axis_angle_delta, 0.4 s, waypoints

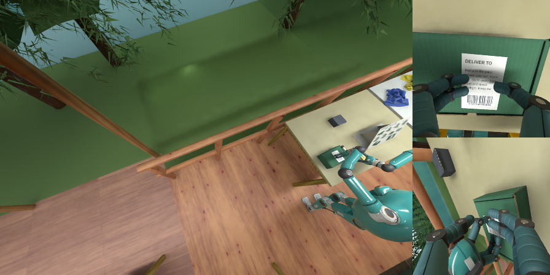R 482 -100 164, 74 1 -68, -67 19 -72, 23, tips 0 -20 145, 12 19 146, -12 20 147. L 531 -6 90, 6 -1 -100, 11 -99 1, 39, tips 0 28 130, 12 -27 131, -12 -28 132. Base. Camera 569 1366 1616, 38 -6 -92, -31 -95 -7

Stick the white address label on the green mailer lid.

right position: 3.0 -6.1 0.9; rotation: -0.64 0.21 0.74 12.2; gripper: 2.3; thumb: 0.0 0.0 0.0; index: 0.0 0.0 0.0; middle: 0.0 0.0 0.0
left position: -0.2 0.0 -0.5; rotation: -0.62 0.78 0.03 0.9; gripper: 3.8; thumb: 0.0 0.0 0.0; index: 0.0 0.1 0.0; middle: 0.0 0.0 0.0
base: 0.0 0.0 0.0
